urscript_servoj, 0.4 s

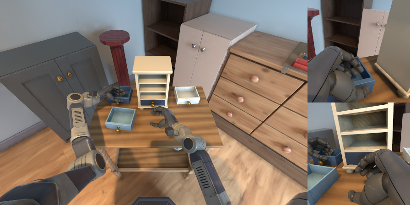R joints -27 -3 12 102 38 -30 10, 498 4 804, 31 74 -60, 93 -10 36, 40, tips 14 19 125, 21 74 125, 4 75 125, -12 75 122, -28 77 110. L joints 6 38 23 57 54 -73 -31, 646 177 802, 11 -76 -64, -96 10 -28, 31, tips 15 -24 124, 21 -68 126, 4 -70 125, -12 -70 122, -28 -73 109. Torso joints 489. Base. Head 0 48. Camera 112 1 1349, 67 0 -74, 0 -100 0
servoj([-0.4643, -0.0544, 0.2077, 1.7806, 0.6600, -0.5254, 0.1673]) # right
rq_move(148) # right
set_thumb([0.014, 0.019, 0.125]) # right
set_index([0.021, 0.074, 0.125]) # right
set_middle([0.004, 0.075, 0.125]) # right
set_ring([-0.012, 0.075, 0.122]) # right
set_little([-0.028, 0.077, 0.110]) # right
servoj([0.1081, 0.6654, 0.4081, 0.9914, 0.9381, -1.2732, -0.5424]) # left
rq_move(174) # left
set_thumb([0.015, -0.024, 0.124]) # left
set_index([0.021, -0.068, 0.126]) # left
set_middle([0.004, -0.070, 0.125]) # left
set_ring([-0.012, -0.070, 0.122]) # left
set_little([-0.028, -0.073, 0.109]) # left
set_torso([0.489])
set_base([0.000, 0.000, 0.0000])
set_head([-0.0007, 0.8381])

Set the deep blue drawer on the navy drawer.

servoj([-0.2710, 0.0807, 0.4133, 1.7538, 0.9581, -0.9689, -0.1683]) # right
rq_move(144) # right
set_thumb([0.015, 0.018, 0.125]) # right
set_index([0.021, 0.075, 0.125]) # right
set_ring([-0.012, 0.076, 0.122]) # right
set_little([-0.028, 0.078, 0.110]) # right
servoj([0.1045, 0.6465, 0.4154, 0.9561, 0.9592, -1.2466, -0.5966]) # left
rq_move(212) # left
set_thumb([0.015, -0.029, 0.124]) # left
set_index([0.021, -0.058, 0.126]) # left
set_middle([0.004, -0.061, 0.125]) # left
set_ring([-0.012, -0.062, 0.122]) # left
set_little([-0.028, -0.064, 0.109]) # left
set_base([0.000, 0.000, 0.0001])
set_head([0.0019, 0.8377])
